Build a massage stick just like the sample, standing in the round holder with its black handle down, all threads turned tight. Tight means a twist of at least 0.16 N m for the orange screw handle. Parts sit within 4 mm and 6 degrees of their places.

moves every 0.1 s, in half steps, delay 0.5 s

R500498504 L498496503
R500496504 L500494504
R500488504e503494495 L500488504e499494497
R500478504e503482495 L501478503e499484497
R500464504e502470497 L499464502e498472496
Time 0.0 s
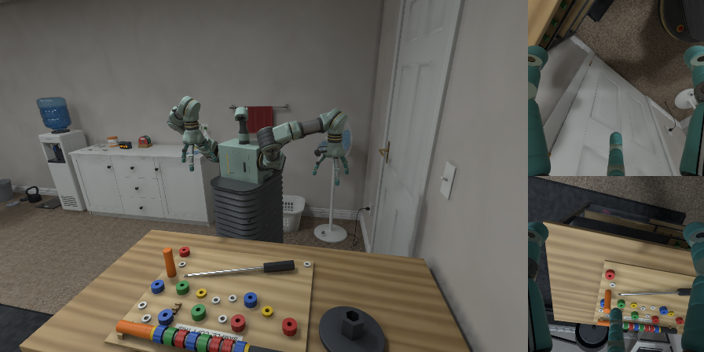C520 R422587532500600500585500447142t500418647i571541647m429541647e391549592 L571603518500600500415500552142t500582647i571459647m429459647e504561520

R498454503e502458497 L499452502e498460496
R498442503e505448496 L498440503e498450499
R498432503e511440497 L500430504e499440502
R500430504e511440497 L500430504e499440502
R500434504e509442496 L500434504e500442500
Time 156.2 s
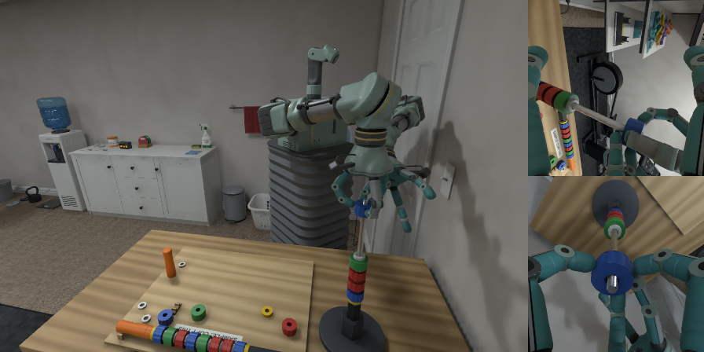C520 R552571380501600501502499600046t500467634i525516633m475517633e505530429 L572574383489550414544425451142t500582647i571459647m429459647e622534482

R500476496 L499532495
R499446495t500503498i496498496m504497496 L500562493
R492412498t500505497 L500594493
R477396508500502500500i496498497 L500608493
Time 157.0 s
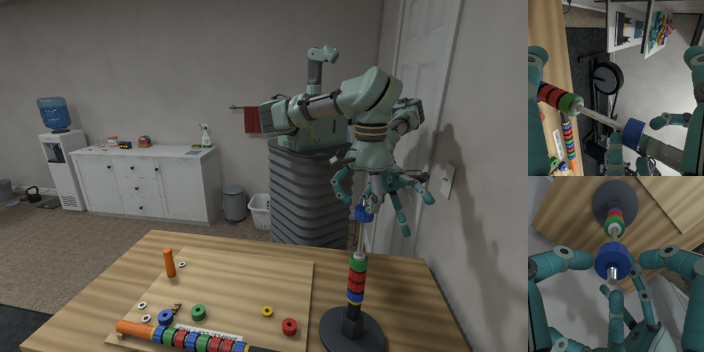C520 R551565381501600501502499600048t500469634i528516633m473516634e507526430 L572581382489550414544425451142t500582647i571459647m429459647e623538481

R365542569502520501500 L497528517
R372554569502522501500t500504499i497498499m503498498 L503518523
R380566567502524501500t500502500i500500501m500499500 L505510515500500500500
R384572564502526501500i501500500 L506508506
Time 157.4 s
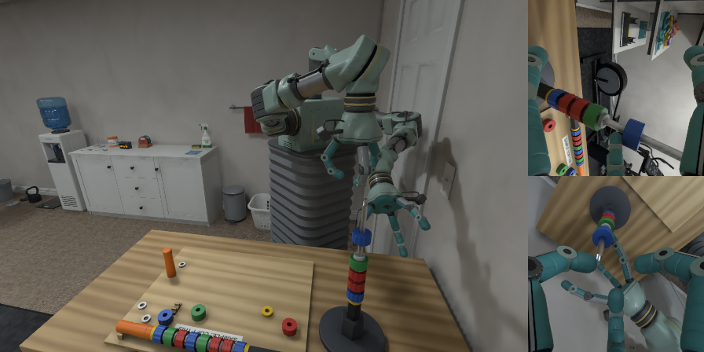C520 R543555385501600500506500600041t500470633i524514632m476514633e500519432 L573594383489550414544425451142t500582647i571459647m429459647e622547481

R384576560502526501500i501501500
R380580560502526501500m499501500
R379580561501526498500
R378580563501526498500
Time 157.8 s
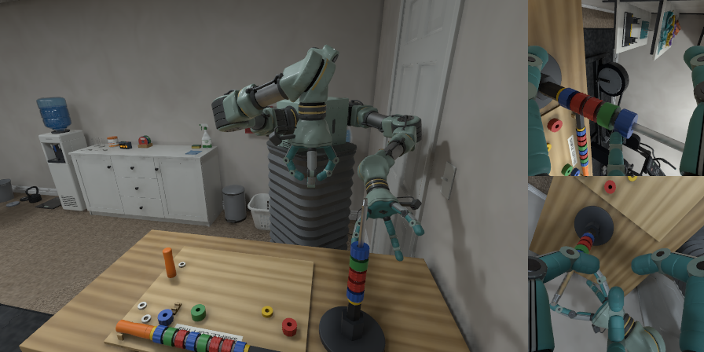C520 R522561397500600499516501599035t500474632i522513632m478513632e474525436 L572598386489550414544425451142t500582647i571459647m429459647e624551482

R379578564501526498500
R382578563502526501500
R383578562502526501500
R383578562502526501500
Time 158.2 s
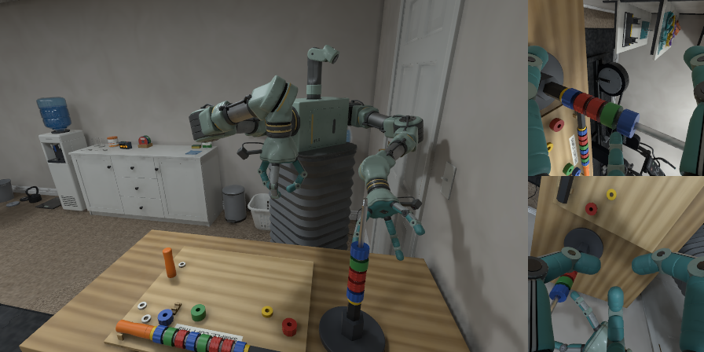C520 R504572407500600499530501595036t500474633i523513632m477513633e454535445 L573598387489550414544425451142t500582647i571459647m429459647e626551482

R381578561500528500500
R380578562500528500500
R379578564500526500500
R379580564502526501500
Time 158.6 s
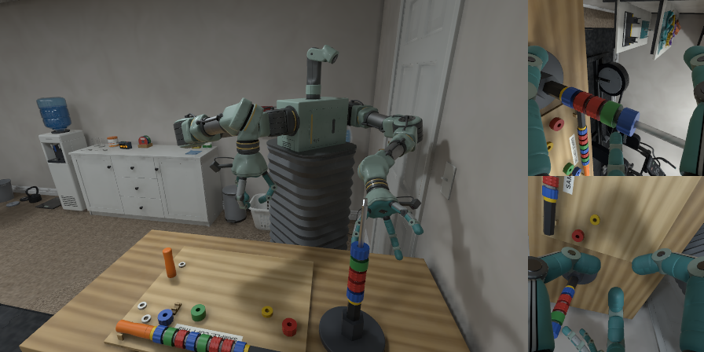C520 R485584418500600499543500590037t500474633i523513632m477513633e438542460 L573598387489550414544425451142t500582647i571459647m429459647e626551482

R380580562502526501500e459516631
R380580562500526500500e465520632
R382580563500526500500e473524626
R382580563500526500500e480526622
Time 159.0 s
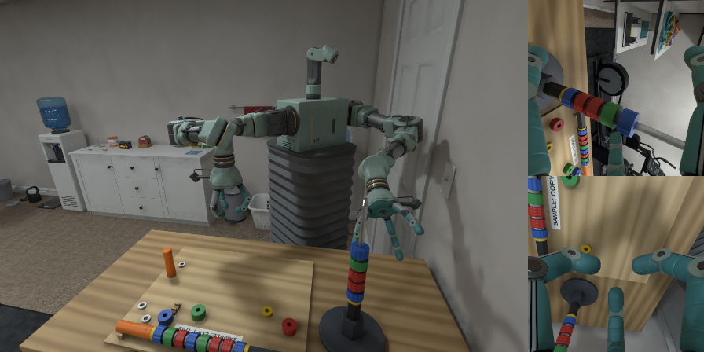C520 R467596428500600499556501583037t500474633i523513632m477513633e426546478 L573598387489550414544425451142t500582647i571459647m429459647e626551482

R383584562500526500500
R384586560500524500500
R387592559500522500500
R393592556500520500500
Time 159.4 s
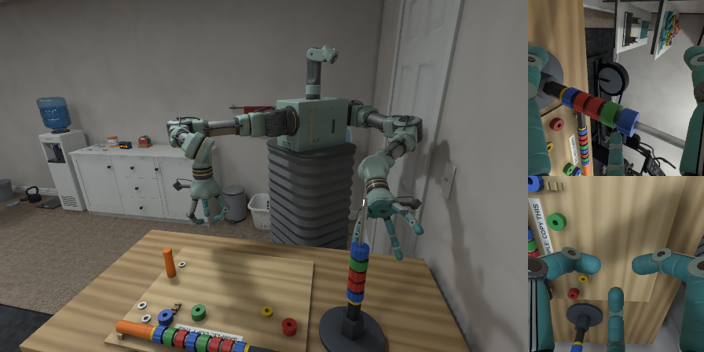C520 R447609439500600500568500573037t500474633i523513632m477513633e418549500 L573598387489550414544425451142t500582647i571459647m429459647e626551482

R411586546500514500500e502532575
R433574535500510500500
R459550518
hold
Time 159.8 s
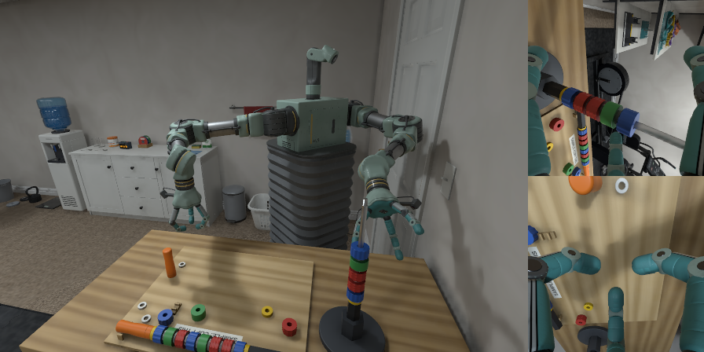C520 R431620448500600500576500564037t500474633i523513632m477513633e416552511 L573598387489550414544425451142t500582647i571459647m429459647e626551482

hold
R497506498
hold
hold
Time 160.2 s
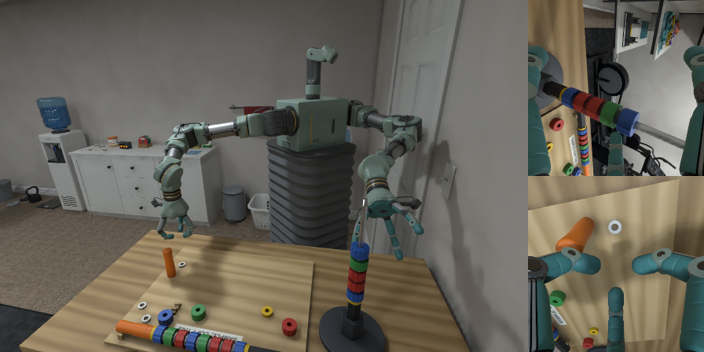C520 R418633456501600500581500558037t500474633i523513632m477513633e417556520 L573598387489550414544425451142t500582647i571459647m429459647e626551482

hold
R500522500497500501500
R500540500496500500500
R502562501494500499500
R500574500e508540530
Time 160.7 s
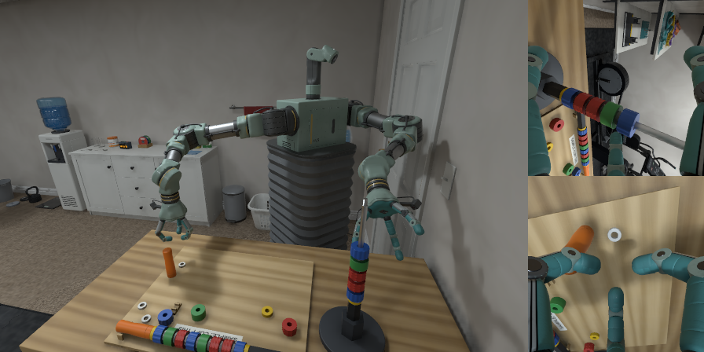C520 R416635457500600499582500558037t500474633i523513632m477513633e417558521 L573598387489550414544425451142t500582647i571459647m429459647e626551482

R498582499e509544524
R499584497e511546518
R499578497
R499570497
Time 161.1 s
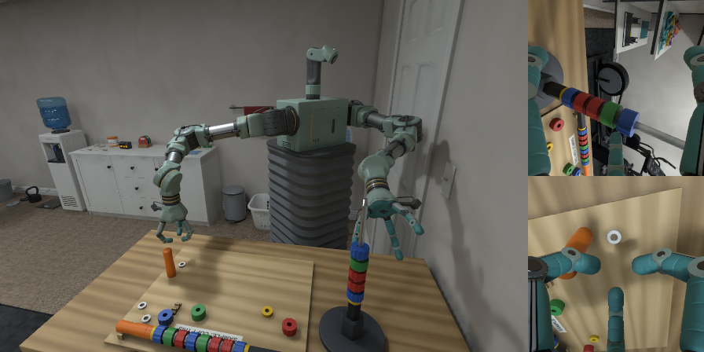C520 R416638457500600498582501558037t500474633i523513632m477513633e417559521 L573598387489550414544425451142t500582647i571459647m429459647e626551482

R499550497
hold
hold
hold
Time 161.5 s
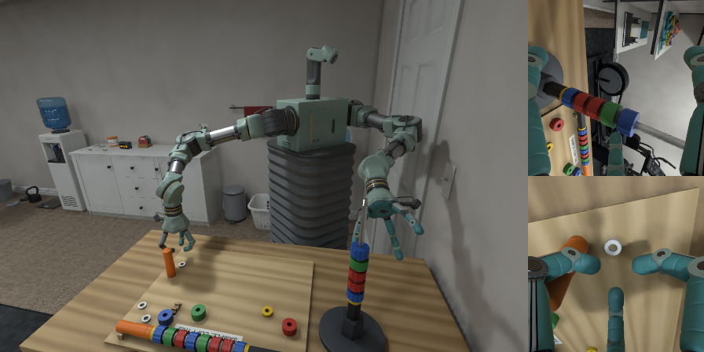C520 R416649457501600497582501558037t500474633i523513632m477513633e418566521 L573598387489550414544425451142t500582647i571459647m429459647e626551482

hold
R498520496
R498534496
R498546496
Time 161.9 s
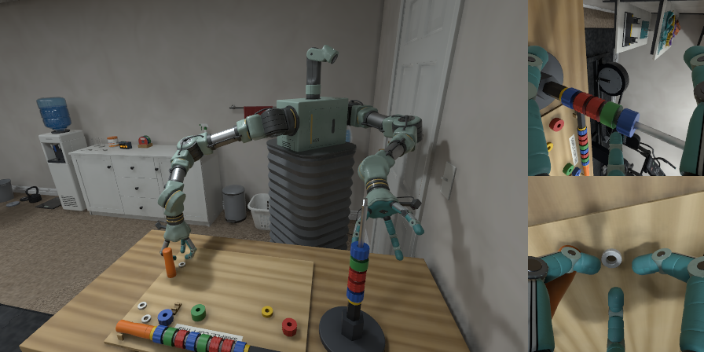C520 R416656457500600497582502558037t500474633i523513632m477513633e419571520 L573598387489550414544425451142t500582647i571459647m429459647e626551482

R499546495
R500538496
R499528497
hold
hold
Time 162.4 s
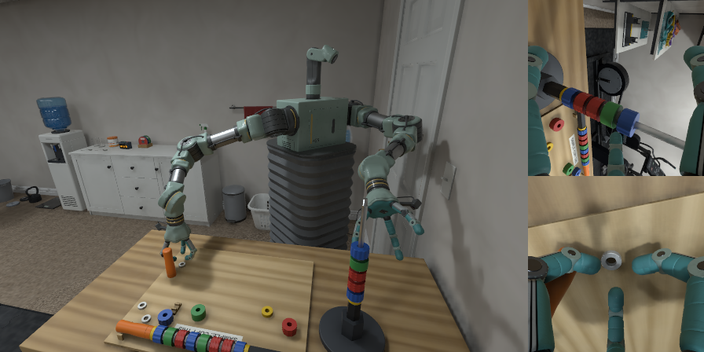C520 R416658457500600496582502558037t500474633i523513632m477513633e420571519 L573598387489550414544425451142t500582647i571459647m429459647e626551482

hold
Rt500504500i497498500m504498500
Rt500505500i496497500
Rm504498500
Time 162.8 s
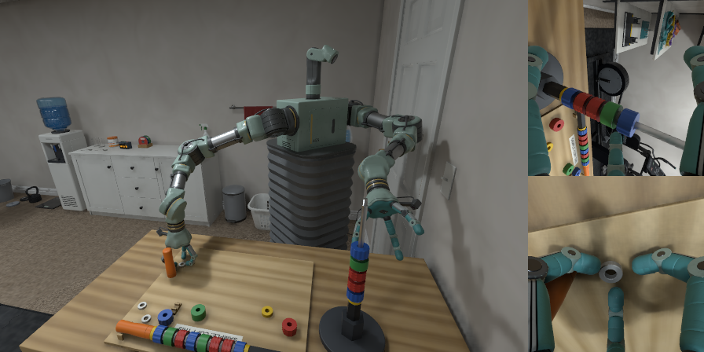C520 R416664457501600497582502558037t500474633i523513632m477513633e421575518 L573598387489550414544425451142t500582647i571459647m429459647e626551482

Rt500501500m502499500
Rt500501499i497499499m503498499
Rt500503498i495497497m506496497
Rm505497497
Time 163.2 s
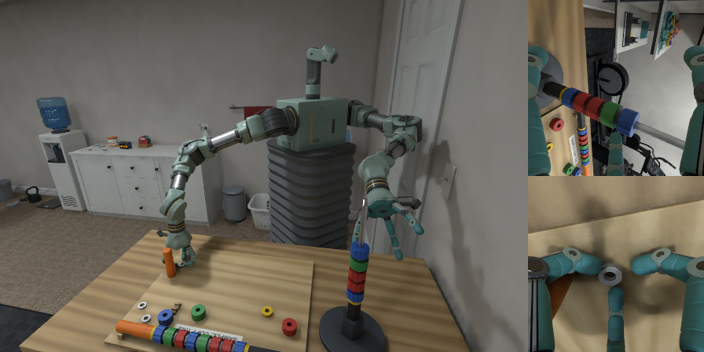C520 R416664457500600496582502558033t500476633i521513632m478512633e421575518 L573598387489550414544425451142t500582647i571459647m429459647e626551482

R502506501t500501500i499499500m502499500
R503506506500500500500t500501500i500500501m500500501
R506506513
R505506515
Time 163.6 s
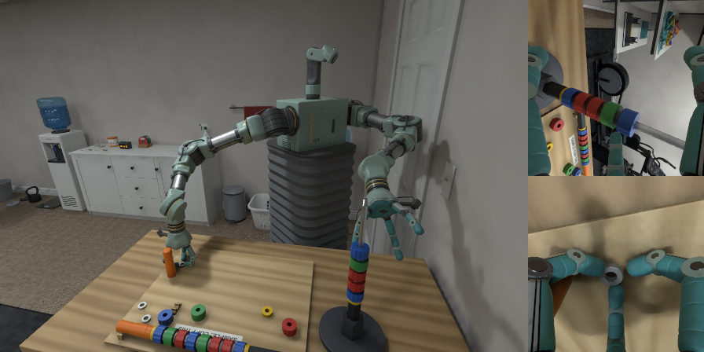C520 R416664457500600496582502558026t500479632i518510632m482511632e421575518 L573598387489550414544425451142t500582647i571459647m429459647e626551482

hold
R501506505t500499500i501500500m499500500
R500506500t500497500i502501500m498501500
Rt500496501i503502500m497502500
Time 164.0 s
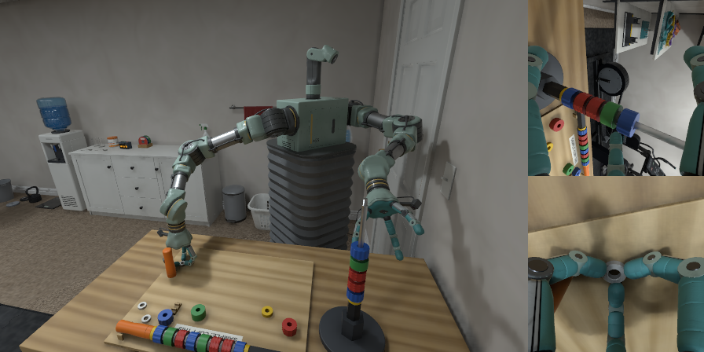C520 R417664458500600496582502558021t500481632i515509631m484509632e421575519 L573598387489550414544425451142t500582647i571459647m429459647e626551482

Rt500496500i503502500m497502500
Rt500497500i504502500m496502500
Rt500498500i503502501m497502501
Ri503502501
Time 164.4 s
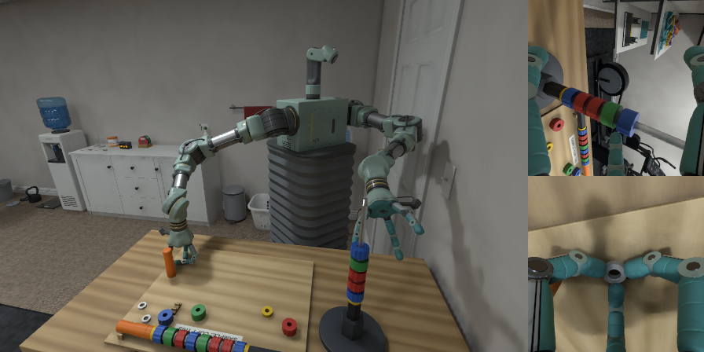C520 R418664460500600496582502558022t500480631i516509631m484509632e421575521 L573598387489550414544425451142t500582647i571459647m429459647e626551482

Rt500499501i502501501
hold
R501504491504500500500m499500500e500500512
R501502487509500501500
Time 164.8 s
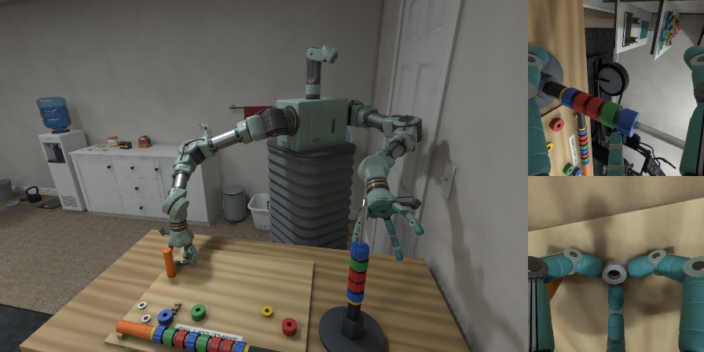C520 R418665460500600496582502558032t500475632i520511631m480512632e421575521 L573598387489550414544425451142t500582647i571459647m429459647e626551482

hold
hold
R499504495
hold
hold
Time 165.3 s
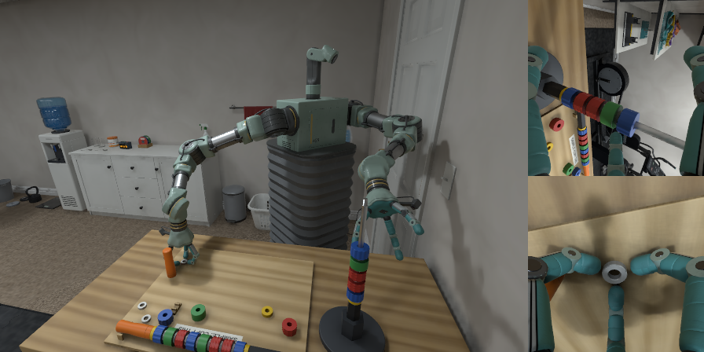C520 R418664460500600497582502558034t500474633i522512632m479513632e421575521 L573598387489550414544425451142t500582647i571459647m429459647e626551482

R497506501
R496508502502500501500t500505500i497498501m504498500
R496510502t500506500i496498501
R496512502i496498500m504498500
R498510499t500503500i495497500m504498500
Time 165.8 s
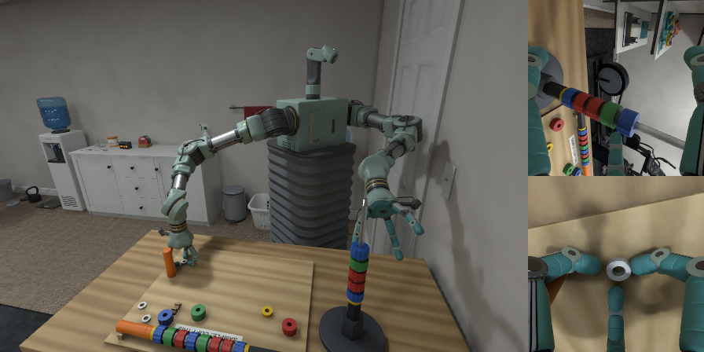C520 R418664459500600500582500558035t500474633i522512632m478513632e421575518 L573598387489550414544425451142t500582647i571459647m429459647e626551482

Rt500503500i495497500m504498500
Rt500503500i495497500m504497500
R499506497t500500499i498499499m502499499
Rt500502497i496498496m504498496
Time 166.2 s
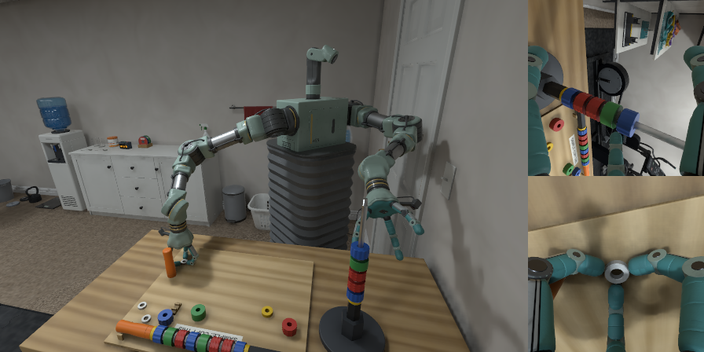C520 R417665459499600500582500558027t500479633i519511633m481511633e421575518 L573598387489550414544425451142t500582647i571459647m429459647e626551482

Rt500503497i495498496m505497496
R499494497
R499470497m504498498
R511442504
R529416517
